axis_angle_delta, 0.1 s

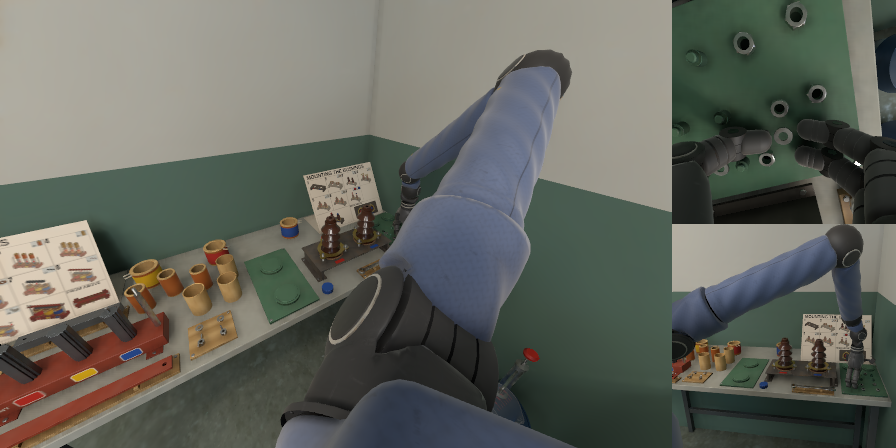R 126 -1012 3, 0 0 -100, -57 82 0, 24, tips 0 -24 158, 15 22 160, -15 22 160. Base. Head -68 32. Camera 84 -93 642, 32 -78 -53, -93 -38 0

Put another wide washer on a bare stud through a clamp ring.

position: 0.0 0.0 0.0; gripper: 2.3; thumb: 0.0 0.1 0.0; index: 0.0 -0.1 0.0; middle: 0.0 -0.1 0.0
base: 0.0 0.0 0.0
head: 0.2 0.0
